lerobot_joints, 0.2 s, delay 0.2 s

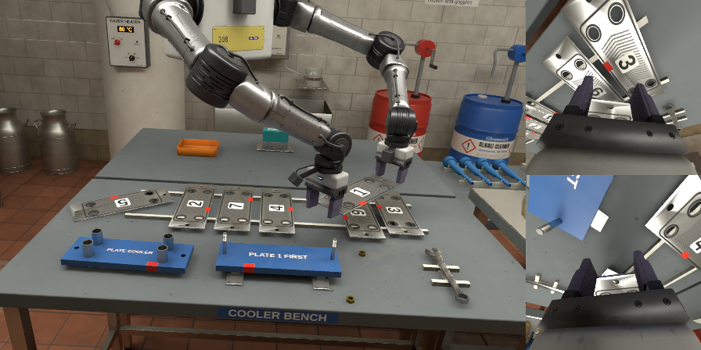R joints 71 19 -111 82 73 -63 -17, 505 -79 122, 0 -3 -100, -100 4 0, 59. L joints 69 39 -106 85 74 -62 -39, 518 248 124, -1 3 -100, 100 -4 -1, 59. Torso joints 574. Base. Camera 1041 -884 606, -63 67 -39, 71 70 5
{"right_j1.pos": 71.3, "right_j2.pos": 19.4, "right_j3.pos": -110.7, "right_j4.pos": 82.3, "right_j5.pos": 73.4, "right_j6.pos": -63.4, "right_j7.pos": -17.2, "right_grip.pos": 63, "left_j1.pos": 69.1, "left_j2.pos": 39.1, "left_j3.pos": -105.6, "left_j4.pos": 85.3, "left_j5.pos": 73.8, "left_j6.pos": -62.4, "left_j7.pos": -39.2, "left_grip.pos": 63, "t1.pos": 573.8, "forward.pos": 0.0, "left.pos": 0.0, "turn_left.pos": 0.0}

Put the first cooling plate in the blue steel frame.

{"right_j1.pos": 71.5, "right_j2.pos": 18.4, "right_j3.pos": -110.2, "right_j4.pos": 82.1, "right_j5.pos": 74.4, "right_j6.pos": -62.6, "right_j7.pos": -9.2, "right_grip.pos": 63, "left_j1.pos": 69.4, "left_j2.pos": 34.9, "left_j3.pos": -104.0, "left_j4.pos": 76.6, "left_j5.pos": 77.9, "left_j6.pos": -61.5, "left_j7.pos": -53.0, "left_grip.pos": 63, "t1.pos": 572.8, "forward.pos": 0.0, "left.pos": 0.0, "turn_left.pos": 0.0}
